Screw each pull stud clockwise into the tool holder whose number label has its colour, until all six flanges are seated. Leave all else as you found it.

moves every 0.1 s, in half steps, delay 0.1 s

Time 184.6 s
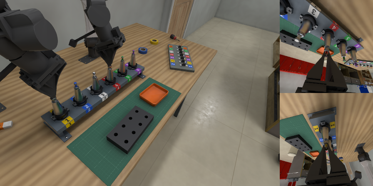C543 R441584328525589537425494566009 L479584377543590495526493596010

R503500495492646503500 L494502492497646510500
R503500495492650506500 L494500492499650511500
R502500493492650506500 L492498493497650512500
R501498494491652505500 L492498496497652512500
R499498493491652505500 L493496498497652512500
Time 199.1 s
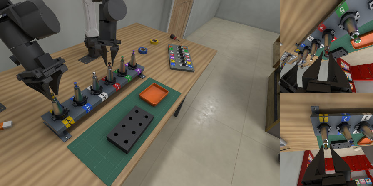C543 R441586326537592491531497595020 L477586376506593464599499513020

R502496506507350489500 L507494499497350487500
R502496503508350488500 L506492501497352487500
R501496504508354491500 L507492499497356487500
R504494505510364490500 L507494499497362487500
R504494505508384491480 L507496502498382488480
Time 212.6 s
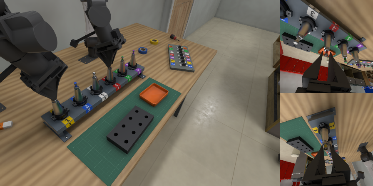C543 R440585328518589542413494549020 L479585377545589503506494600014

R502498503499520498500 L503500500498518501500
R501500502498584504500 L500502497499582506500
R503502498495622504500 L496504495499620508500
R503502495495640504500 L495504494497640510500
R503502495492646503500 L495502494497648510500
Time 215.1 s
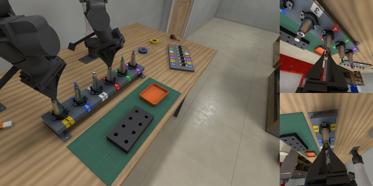C543 R440585327516589543410495544009 L479585377545589506500493600010

R502500503497582502500 L500502497499582506500
R504502499495620504500 L498504494497620510500
R505502496495640504500 L497504492499640511500
R505502496494648502500 L495502491497648510500
R505502496492650503500 L494502492499650511500
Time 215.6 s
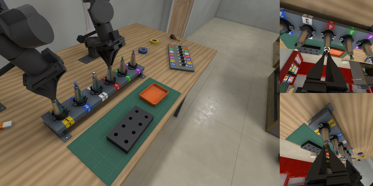C543 R441586327536591523457494590009 L479586377534592479563494578010

R503500495492652506500 L495500494497652512500
R502500493491650505500 L493498495497650512500
R502498493491650505500 L493498498497650512500
R499498493491650505500 L493498498497648512500
R499498493492634503511 L493498501497632512511
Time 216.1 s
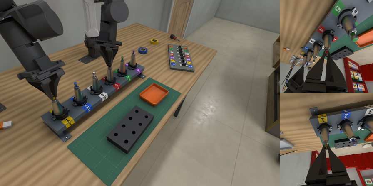C543 R441587326529593476563500578009 L477587376490593465597501477010

R501496494496558501500 L494498499497558505500
R502496496502472496500 L496498498499472498500
R504496499502404493500 L501500494498404494500
R504498502505368491500 L503500498497370490500
R503496500504354489500 L502496496496356488500
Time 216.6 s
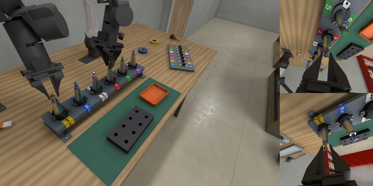C543 R441586326528593475568499573020 L477587376487593465596502471021

R504496502506352488500 L503494498496352488500
R504496505506352488500 L506494498496350488500
R501496504507350489500 L506494501496350488500
R501496504507352489500 L506494501497352487500
R501496504508354491500 L507494502497354487500
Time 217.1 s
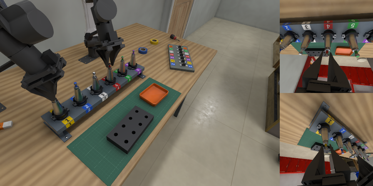C543 R440586327535591524455494589020 L478586376535591480561494579021

R505494503510364490500 L507494499497364487500
R505494503510386490480 L504496502498386488479
R502496503505448493500 L502498503499448496500
R502498503498520497500 L501500502498520501500
R502500503497584502500 L500502497501584507500
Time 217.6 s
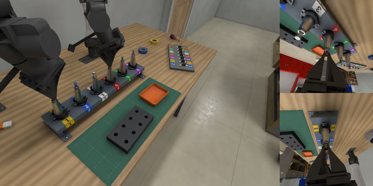C543 R440586328516588544410495543009 L479585377545589506499494600010

R504500499495622504500 L496504495499622508500
R505500496494640505500 L495504494499640511500
R505500496492648503500 L495502494497648510500
R505500493492650503500 L492502493499650511500
R505498493491652505500 L493500495497652512500
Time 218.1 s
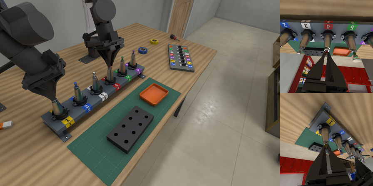C543 R441586327539592508490495599009 L478587376523592470585496553010

R504498492491650505500 L493498495497652512500
R502498493491650505500 L493498498497650512500
R499496493490648503500 L493498501500648513500
R499496493490640503500 L494498502498638514500
R499496493491600502500 L494498502499598511500
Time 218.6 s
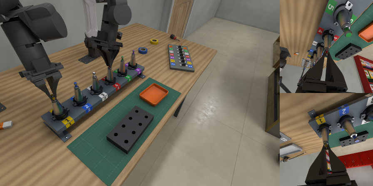C543 R440587326523593470578501563009 L477587376482593468590503456010

R501496494493552501500 L497500500498550507500
hold
L499500498
R503498495494494499511 L499500498500494503511
R503498495499462498500 L498500497500460500500
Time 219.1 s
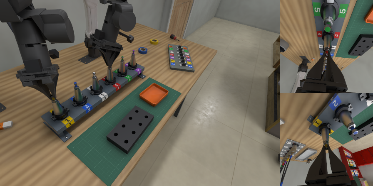C543 R440587326511592463594502534009 L476586377471592475571504430010

R503498495503420495500 L498500497499420496500
R502496499505384491500 L502498499498384491500
R502494499505364491500 L502496499497366490500
R504494502503354488500 L502494496496356488500
R505498503506350488500 L503496498496352488500
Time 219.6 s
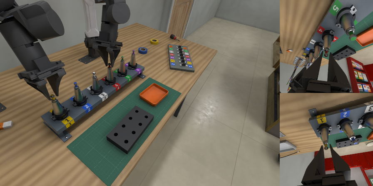C543 R441586326536592486541497591020 L477587376501593463600500502021

R504498505507348489500 L506496498496348488500
R502496503507352489500 L507494499497350487500
R504496505508352488500 L507494502497352487500
R502494503507354489500 L507494502497354487500
R505494503510362490500 L507496499497364487500
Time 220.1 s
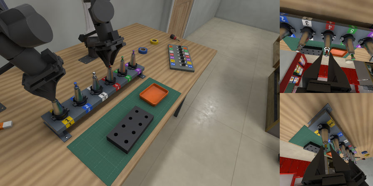C543 R440586327532590528445493584020 L478586376538591484552494585021

R505494503508386491479 L504496499498386488479
R504496505505448493500 L501498502498448494500
R501498504499520498500 L501500502498518501500
R504500502497582502500 L499502498499582506500
R504502499494622502500 L495504494499620508500
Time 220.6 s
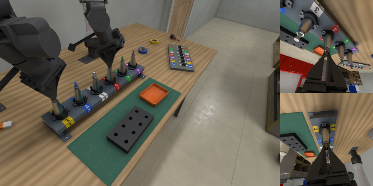C543 R440586328519589542415494552009 L479586377545589502509493599010

R505502496494640502500 L495504494499640511500
R506500495494646502500 L494502492499648511500
R505500493492648503500 L492502493499650511500
R505500493491650505500 L493500495499652511500
R502498493491650505500 L492500496497652512500
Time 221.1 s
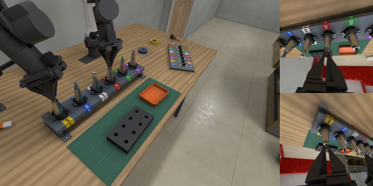C543 R441587327539592504501496600009 L478587376519593468590496543010

R501498492491650505500 L493498498497650512500
R499498493491648505500 L493498501498648514500
R499498493490634503511 L493498501498634514511
R499498493494560499500 L494498499498558507500
R501498494500474497500 L496500498499472498500
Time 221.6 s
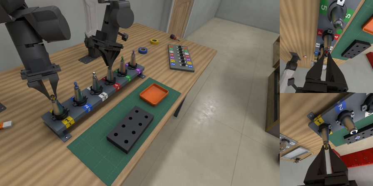C543 R440587326518592466587501549020 L476587376475592471581504442020

R503496500503406495500 L501500494498404494500
R502498503505370491500 L503500498497370490500
R504496502504356489500 L503496498496356488500
R504494502504352489500 L504494499496352488500
R505494503504350489500 L507492499496350488500
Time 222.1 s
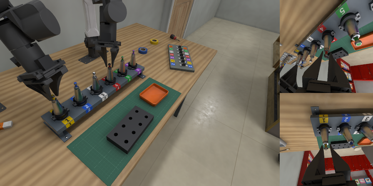C543 R441587326538592491531497595020 L477587376506593463599499514021

R502496503507350489500 L506494501496350488500
R501496504508352488500 L504494502497352487500
R501496504508356491500 L504492502497356487500
R504494505508364491500 L506494498497364487500
R505494503508384491479 L504494499498386488479
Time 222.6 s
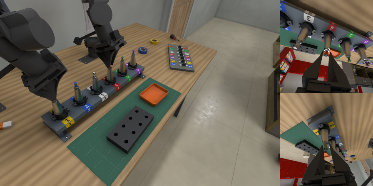C543 R440586327526590535429494570020 L479586377542590492532494594021

R502496503505450493500 L504498502499448496500
R501496504502520499500 L501500502498520501500
R501498502497584502500 L500502497499582506500
R503500498495620504500 L498504494499620508500
R505500496492640503500 L497504492499640511500
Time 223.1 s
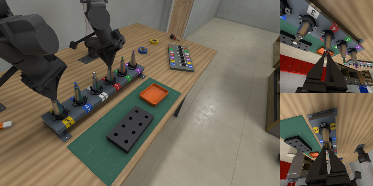C543 R441586328525589537424494565009 L479586377543590495526493596010

R503500495492648503500 L494502492499648511500
R503500495492650503500 L494502492499650511500
R503498495492650503500 L492500493497650512500
R501498494491652505500 L493498495497652512500
R501498494491650505500 L493498498497652512500
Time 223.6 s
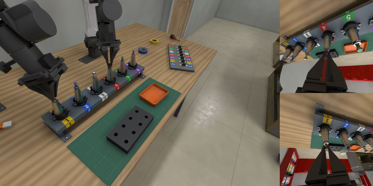C543 R441587327538592494523497597009 L478587376510593465598498522010

R499498493491650505500 L494498499497650512500
R498496494490632503511 L493496501497632512511
R501496494496560501500 L494498499498558507500
R502496496500474497500 L496498498497474500500
R504496499505404493500 L501498494498404494500
